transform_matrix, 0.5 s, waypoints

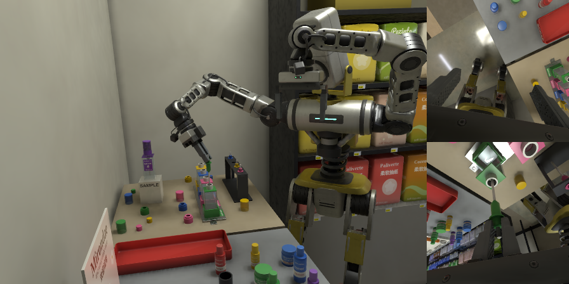R 345 -366 1053, -9 54 -84, -99 -17 0, 13. L 404 -9 1237, 0 0 -100, 0 -100 0, 110. Base. Camera 1290 244 1395, -83 -51 -24, -51 86 -5
right matrix: 0.140 -0.986 -0.093 0.345 -0.824 -0.168 0.540 -0.366 -0.548 0.000 -0.836 1.053; gripper: 0.013
left matrix: 1.000 0.000 0.000 0.404 0.000 -1.000 0.000 -0.009 0.000 0.000 -1.000 1.237; gripper: 0.110
base: 0.000 0.000 0.000

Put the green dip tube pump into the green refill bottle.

right matrix: 0.138 -0.986 -0.090 0.344 -0.825 -0.165 0.540 -0.367 -0.548 0.000 -0.837 0.979; gripper: 0.008
left matrix: 1.000 0.000 0.000 0.404 0.000 -1.000 0.000 -0.010 0.000 0.000 -1.000 1.237
